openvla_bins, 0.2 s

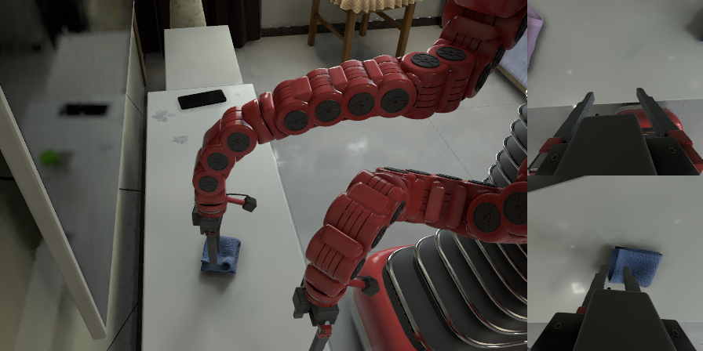R -112 181 1064, -2 80 59, 8 -59 80, 30. L 77 294 855, -14 75 65, -20 -66 72, 80. Camera 914, 1 -73 -68

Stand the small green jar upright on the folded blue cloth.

128 126 126 128 128 128 95 128 128 128 128 128 128 255
